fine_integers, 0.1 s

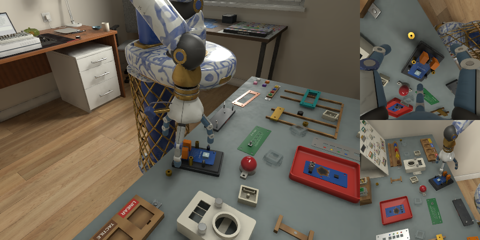R 343 -251 83, -2 -3 -100, -60 80 -1, 134, tips 0 -73 147, 66 38 147, -66 38 147. Base. Camera 709 -555 480, -65 52 -56, 63 78 -2
34280,-25145,8335,9813,-29519,380,13404,0,-7325,14714,6572,3782,14726,-6572,3814,14727,0,0,0

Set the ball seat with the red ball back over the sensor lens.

35313,-24221,8314,8811,-29827,365,11801,0,-6607,14612,5675,3283,14622,-5674,3315,14622,-11,-14,0
